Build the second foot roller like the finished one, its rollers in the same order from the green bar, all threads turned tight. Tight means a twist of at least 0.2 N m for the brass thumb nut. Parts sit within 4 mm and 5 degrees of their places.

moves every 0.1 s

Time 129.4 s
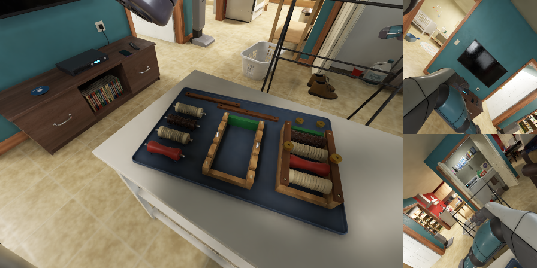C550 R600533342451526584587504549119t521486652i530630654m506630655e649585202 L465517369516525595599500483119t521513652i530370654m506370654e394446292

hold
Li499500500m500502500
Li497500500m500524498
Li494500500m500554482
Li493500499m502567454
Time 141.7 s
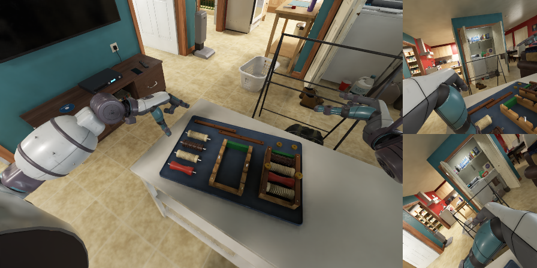C550 R607593359451530582586500552080t522488652i521621655m508555593e642609195 L476625374553584507450538422080t522512652i521379655m508445593e357616270

R496517490496490481500t500509501i500493499 L521522502482490501500t500491501i500507499
R495519488495488479500t500511501i500494499 L523529502481490501500t500489501i500506499
R494520487495488479500t500511500i500493499 L521535502483490501500t500489500i500507499
R494519487495488478500t500511500i500492500e518464492 L516537502486492502500t500489500i500508500
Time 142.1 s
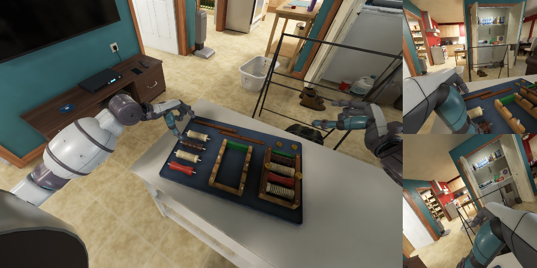C550 R604602354450549572574480565063t522500653i521612655m508555593e649597190 L484637374552585492461515409063t522500653i521388655m508445593e367625276

R493520487495488478500t500511500i500490496e516466495 L511538501490495501500t500489500i500510500
R494518488495488478500t500509498i501489491 L506536501495497501500t500489500i500511500
R493520488495488478500t501510492i502490486 L503534500498498500500t500489500i500511500
R493519487495487478500t502511486i503491484 L501526500499499500500t500490500i500511500
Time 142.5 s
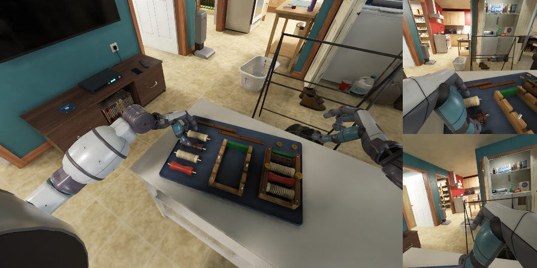C550 R602611348458569560553465577042t522513651i523597646m508555593e654585189 L488652374552585486466506406043t522487653i522401655m508445593e373631274

R493519487495488478500t502511482i502491489 L500520500t500490500i500505500
R493519488495488479500i501490495 L500510500t500491500i500505500
R492521488495488479500t500507493i501490499 L500504500t500498499i500505499
R492520488495488478500t500508498i501495500 Lt501488498i502518497m500500497
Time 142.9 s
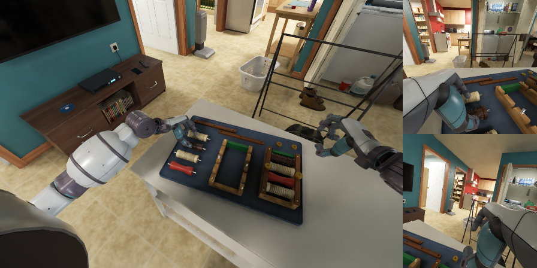C550 R599620342473583548526458587025t524525634i525586635m508555593e656578189 L487657374552585486466505406029t522477653i522408655m508446593e374632273

R491520487495488478500t500510500i501495500 Lt499500500i500502500m501500500
R492518488495489481500t500507500 Lt500499500i500500501m500500501
R494516490496491483500t500502500 Lt499503501i499492501
R495512493497493487500t500501500e502495506
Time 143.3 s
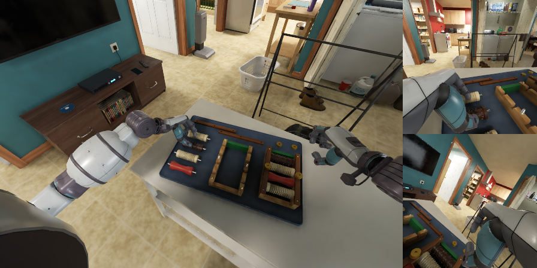C550 R597628337491591540500460592014t524534634i526581635m508555593e657576191 L488657374551585486466505406025t521475653i522412655m508446593e374632273

R496509495498495491500t500501500
R498504497t500499499i500499499
R499502499499499499500t500503498i500496498m500500498
R500500500t500502500i499500500m500499500
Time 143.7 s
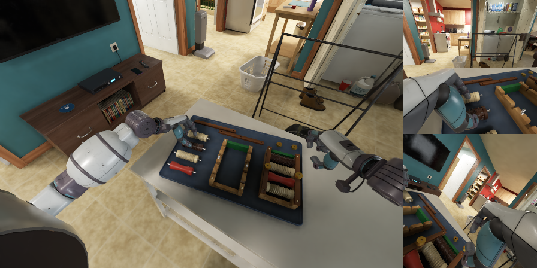C550 R596630336497593538493462592013t524534633i526580635m508555592e658575192 L487657374551585486466505406027t521475653i522410654m508446593e374632273

Rm500500501
L500502500
Ri500501500 L500508500500501500500
L500516500500501501500
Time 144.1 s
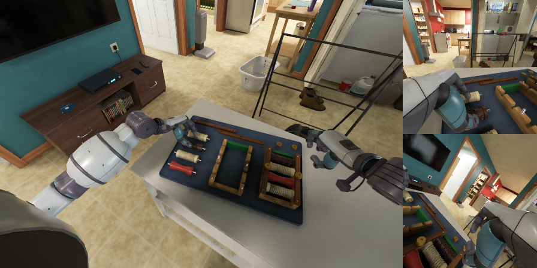C550 R596630336497593537493462592011t524536634i526581635m508554593e658575192 L487658374551585486466505406027t521475653i522410654m508446593e374632273

L500520500500501501500
L500520500
L499518500501501500500
L500514499
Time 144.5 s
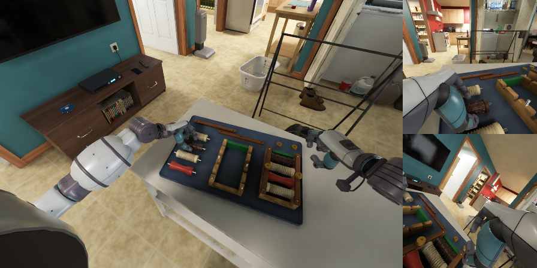C550 R596630336497593537493462592011t524536634i526581635m508554593e658575192 L487666374550585485464505407027t521475653i522410654m508446593e375633272

L500508500500500500500
L500503500
hold
hold
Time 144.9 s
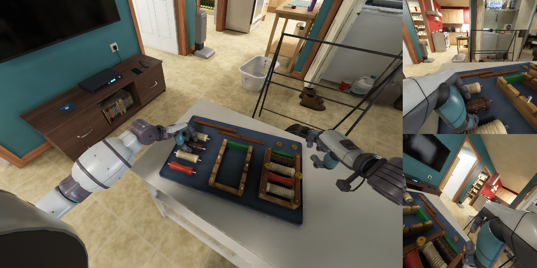C550 R596630336497593537493462592011t524536634i526581635m508554593e658575192 L487668374550585485464505407027t521475653i522410654m508446593e375634271

hold
Lt500495500i500502500
Lt500491500i500505501
Lt500494500i501509501
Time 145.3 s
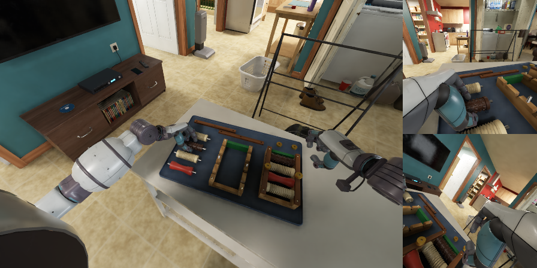C550 R596630336497593537493462592011t524536634i526581635m508554593e658575192 L487668374550585485464505407021t521470653i522412655m508446593e375634271

Lt500499500i501507500
Lt500497499i500501499m500500499
Lt501492498i500503498m500500496
L500500500t501486496i501508497
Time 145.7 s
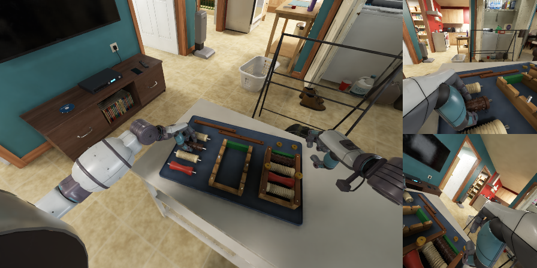C550 R596630336497593537493462592011t524536634i526581635m508554593e658575192 L487668374550585485464505407017t522468653i523416654m508445591e375634271

Lt501487497m500500496
L500494500t501487498i502511498m500500496
L500484500m500500496
L501471500m500500496e499496505
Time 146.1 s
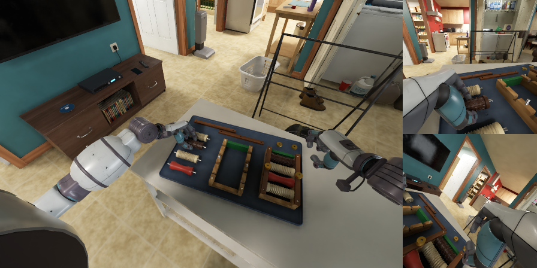C550 R596630336497593537493462592011t524536634i526581635m508554593e658575192 L487664374550585486464505407015t521466653i523415654m508445586e375633272

L504461499501500500500i501513497m500500496
L514459496504500499500
L528467493508500497500t501488497m500500496
L541479490511500495500
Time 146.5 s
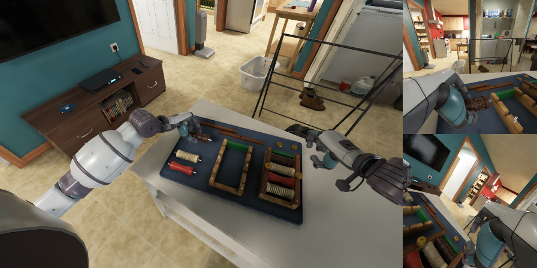C550 R596631336497593537493463592011t524536634i526581635m508554593e658575193 L496650372553585492465514407015t521466653i523416654m508445581e377634274

L548491489513500495500m500499497
L551499487514500495500
L552501487514500494500
L552501487515500494500
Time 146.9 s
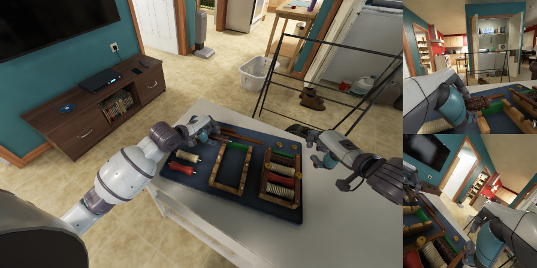C550 R596630336497593537493463592011t524536634i526581635m508554593e658575193 L517648368559580508466534412016t521466653i523416654m508444579e392645267

L551501488515500494500
L547506489513500495500
L539514491511500496500
L526518494508500497500
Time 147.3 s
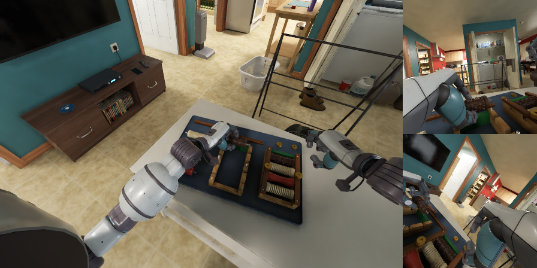C550 R596630336497593537493463592011t524536634i526581635m508555593e658575193 L535652364564574522469551420016t521466653i523416654m508444579e409654258

L512520497504500498500
L502515499
hold
hold
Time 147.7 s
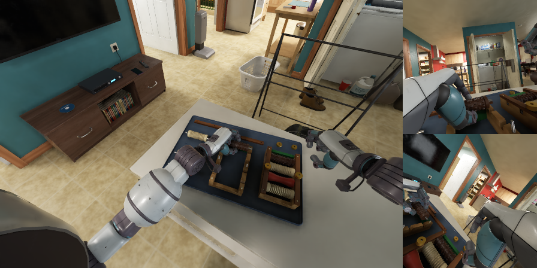C550 R596630336497593537493462592011t524536634i526581635m508554593e658575193 L537657364565572523469553421016t521466653i523416654m508444579e412656254

L500500500
hold
L500504499
L500510498
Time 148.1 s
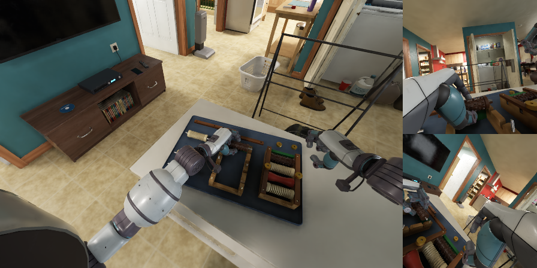C550 R596630336497593537493462592011t524536634i526581635m508554593e658575193 L537658363565572523469553421016t521466653i523416654m508444579e412656254

L500515498
L500515499499501499500
L500513499
L499512500500500500500
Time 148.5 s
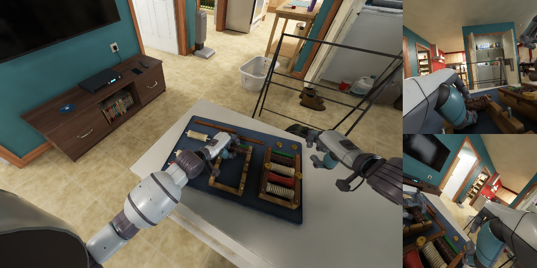C550 R596630336497593537493462592011t524536634i526581635m508554593e658575192 L537664363566572522469553421016t521466653i523416654m508444579e410655254

L500509500
hold
L500501500i502511497
hold
hold
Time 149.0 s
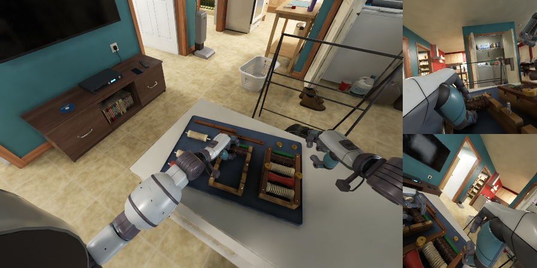C550 R596630336497593537493462592011t524536634i526581635m508554593e658575193 L537666363565572523469553421016t521466653i523415654m508444579e410655253

Lt501494499i501507499
Lt500501500i499500500
hold
Lt500501500i500499500
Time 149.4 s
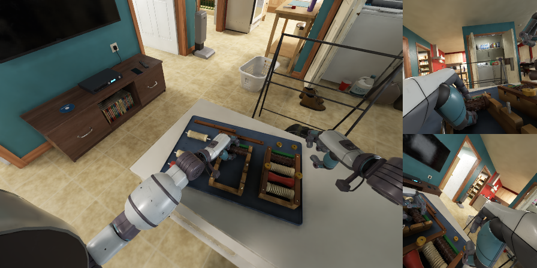C550 R596630336497593537493462592011t524536634i526581635m508554593e658575193 L537666363565572523469553421018t521468653i522414654m508444579e410655253

Li500499500
Lt500501500i500499500
Lt500504500i499496500
Lt500504500
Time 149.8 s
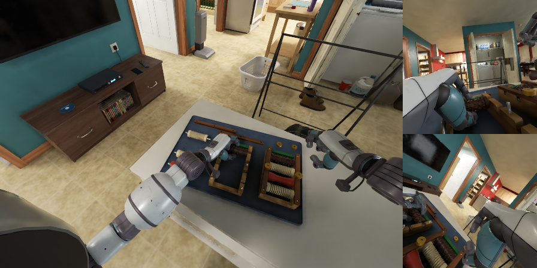C550 R596630336497593537493462592011t524536634i526581635m508554593e658575193 L537666363565572523469553421020t521469653i522412654m508444579e410655253

Lt500504500i500498500m500500501
Lt500503500m500501506
L500494500m500502509
L500484500m500502509
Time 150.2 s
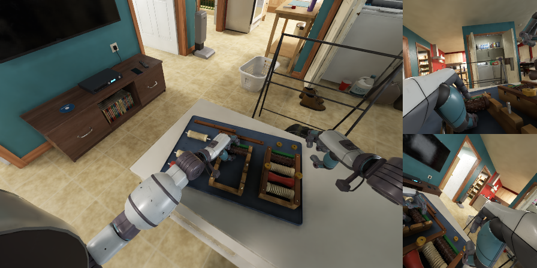C550 R596630336497593537493462592011t524536634i526581635m508555593e658575193 L537665363565572523469553421025t521473653i522410654m508446584e410655253

L497472499499500500500m500500507
L491463499498500501500m500499505
L478465498495500502500m500500503
L463477497491500504500m500500502
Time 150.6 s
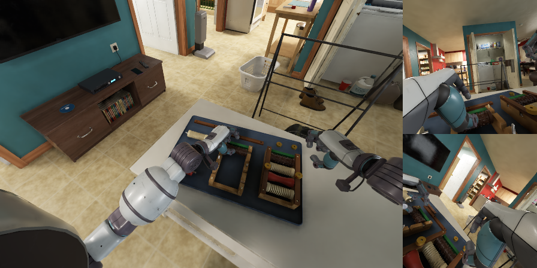C550 R596630336497593537493462592011t524536634i526581635m508554593e658575193 L533652363564574520469550419025t521474653i522410654m508446592e408654256

L451489497487500505500
L447496497486500505500
L446498497486500505500
L447499496487500505500
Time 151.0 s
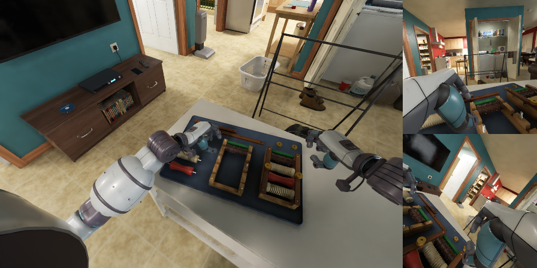C550 R596630336497593537493462592011t524536634i526581635m508554593e658575192 L512649361559581506466532411025t521474653i522410654m509446593e389645260

L447499497487500505500
L447500497486500505500
L451505498487500505500
L459515498489500504500
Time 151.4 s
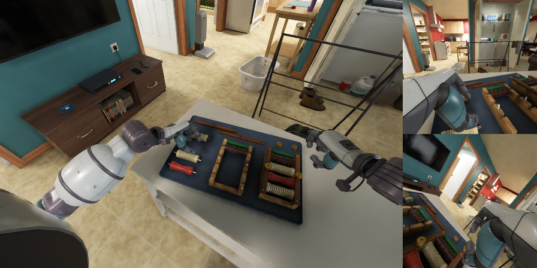C550 R596630336497593538493462592011t524536634i526581635m508554593e658575193 L490649359553584492465513407025t521474653i522410654m509446593e370632262

L472522499493500503500
L487521500497500502500
L496516500
hold
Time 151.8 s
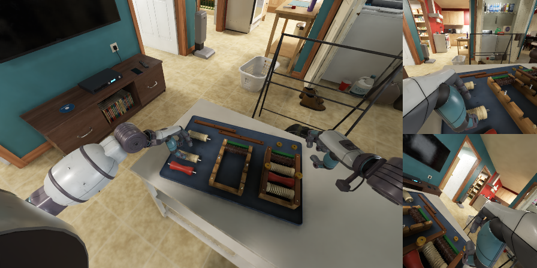C550 R596630336497593537493462592011t524536634i526581635m508555593e658575193 L482658358551585486465506406025t521474653i522410654m509446593e365628260

L500502500
hold
hold
L500507501499500500500i499500500
L499515501499501500500
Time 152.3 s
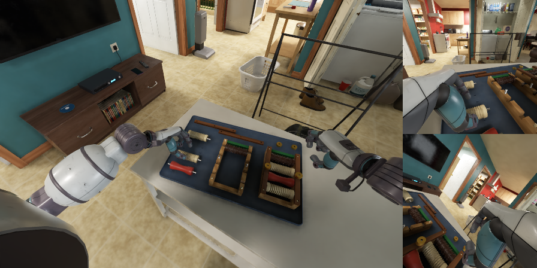C550 R596630336497593537493462592011t524536634i526581635m508554593e658575193 L482659358551585486465505406025t521474653i522410654m509446593e365628260

L499520501
L499519501
L500517500
L500513500
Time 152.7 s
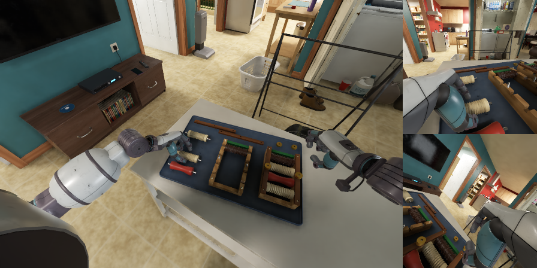C550 R596630336497593537493462592011t524536634i526581635m508554593e658575193 L482667358551585485464505407025t521474653i522410655m509446593e366629259

L500508500
hold
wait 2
Lt500496500i500503500
Lt501493500i501506500
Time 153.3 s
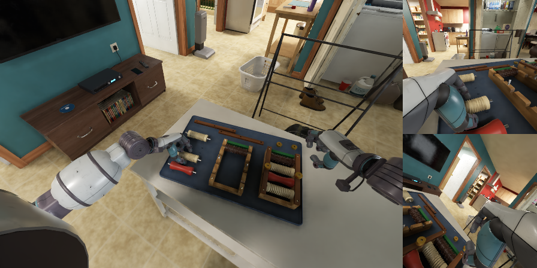C550 R596630336497593537493462592011t524536634i526581635m508554593e658575193 L482669358550585485464505407025t521473653i522410655m509446593e366630259

Lt500490500i501510500
Lt500499500i500501500
Lt500496499i500503499m500500498
Lt501491498i501507498m500501496
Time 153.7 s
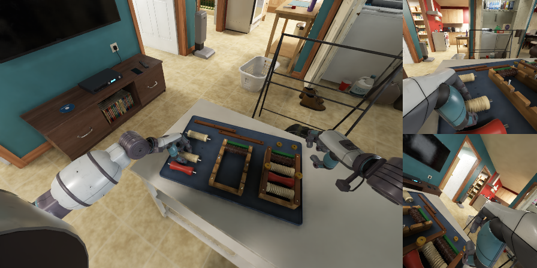C550 R596630336497593537493462592011t524536634i526581635m508554593e658575193 L482669358550585485464505407018t521469653i523415655m509446592e366630259

Lt501487497i501511497
Lm500500496
L500494500t501486497i502512497m500500496
L500483500m500500496
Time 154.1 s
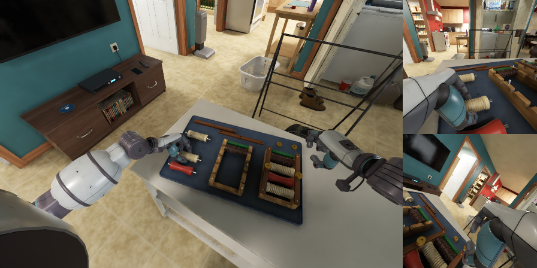C550 R596630336497593537493462592011t524536634i526581635m508554593e658575193 L482668358550585485464505407015t521467653i523417654m509446587e366630259

L502470500m500500496
L505460499501500500500m500500496e499497509
L515460498503500499500
L529468495506500498500m500500497
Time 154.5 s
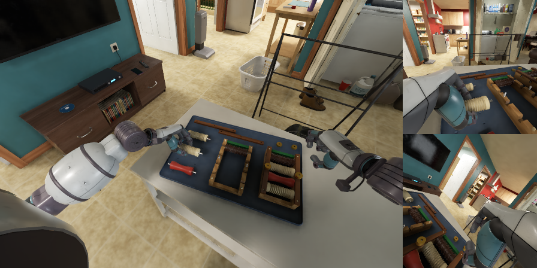C550 R596630336497593537493462592011t524536634i526581635m508554593e658575193 L484653358551585487465507407015t521467653i523417654m509446582e366629262

L542480493509500496500
L550491492511500496500t502487497m500499498
L553499491512500495500
L554500492512500495500
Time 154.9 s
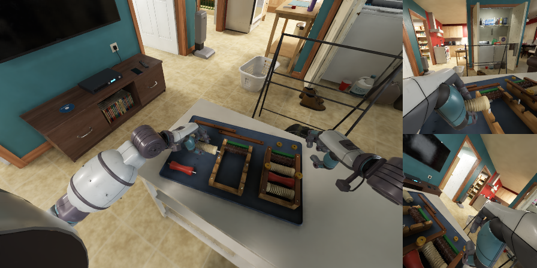C550 R596630336497593537493463592011t524536634i526581635m508554593e658575192 L504648356556583499465522409015t521467653i523417654m509446580e381641260

L553501492512500495500m500498498
L553501492512500495500
L548505492511500495500
L539512493510500496500
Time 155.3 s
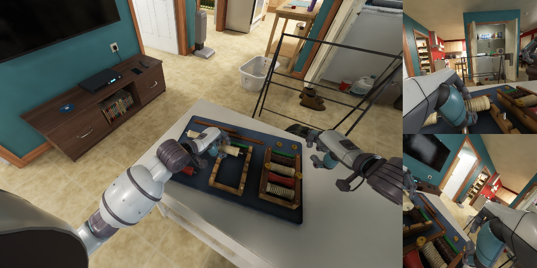C550 R596630336497593537493463592011t524536634i526581635m508554593e658575193 L526649353561578512467539414016t521467653i523417654m509444578e400652253

L526519496506500498500
L512521498503500499500
L502515500
L499508500
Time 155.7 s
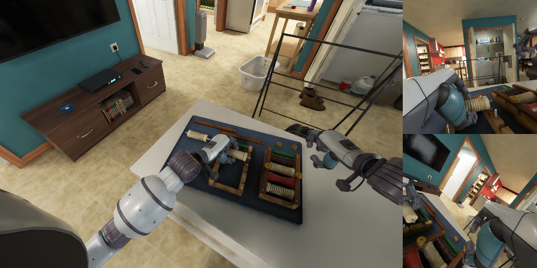C550 R596630336497593537493462592011t524536634i526581635m508555593e658575192 L533656352562576517468545417016t521467653i523417654m509444578e406655248

hold
hold
L500507499500500499500
L500513498
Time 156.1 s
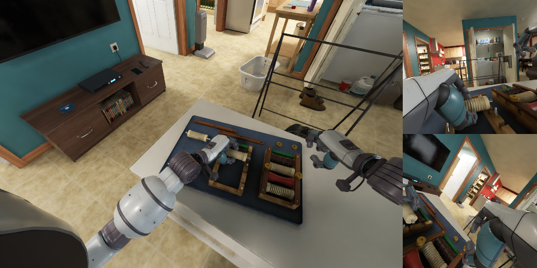C550 R596630336497593537493462592011t524536634i526581635m508554593e658575193 L533658352563576517468545417016t521467653i523417654m509444578e406655248

L499516498500499499500
L499514499
L500513500
L501510500
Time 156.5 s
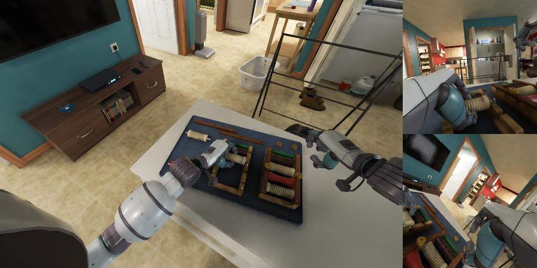C550 R596630336497593537493462592011t524536634i526581635m508554593e658575193 L533664351563575517469545416016t521467653i523417654m509444578e406655245

L500506500
hold
hold
L500500500
Lt502490498i501509498
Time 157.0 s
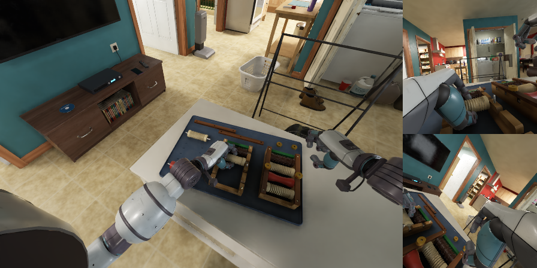C550 R596630336497593537493462592011t524536634i526581635m508554593e658575193 L533665351563575517469545416016t521467653i523417654m509444578e406655245

Lt500497499i500503499
Lt500501500i500499500
hold
Lt500501500i500499500
Li500499500
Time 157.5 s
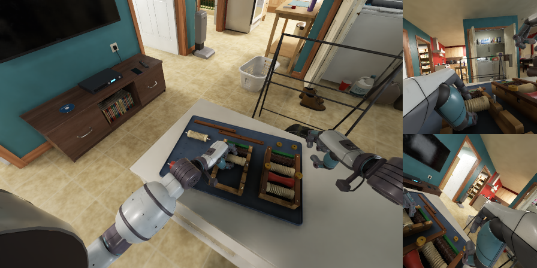C550 R596630336497593537493462592011t524536634i526581635m508555593e658575193 L533665351563575517469545416020t521469653i523414654m509444578e406655245

Lt500503500i500497500
Lt500504500
Lt500503500m500500501
Lt500503500m500501506
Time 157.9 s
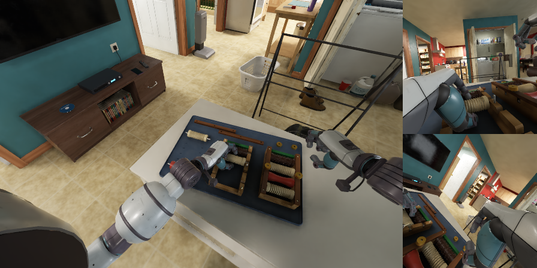C550 R596630336497593537493462592011t524536634i526581635m508554593e658575193 L533665351563575517469545416024t521472653i523412654m509444579e406655245

L500498500i499499500m500503509
L500489500m500502509
L499477500m500500508
L493466499498500500500t501500500m500499506
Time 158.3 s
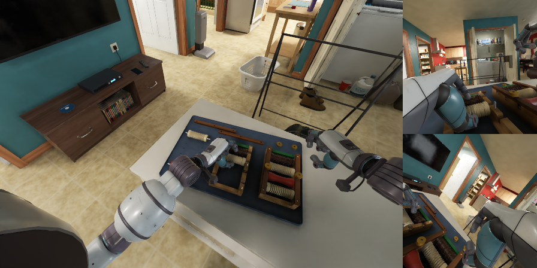C550 R596630336497593537493462592011t524536634i526581635m508555593e658575192 L532659351563575517469545416025t521474653i522411654m509446590e406655245

L484462497496500501500m500500503
L468471496494501503500i500499500m500500502
L455485494491501504500
L447494493489500504500
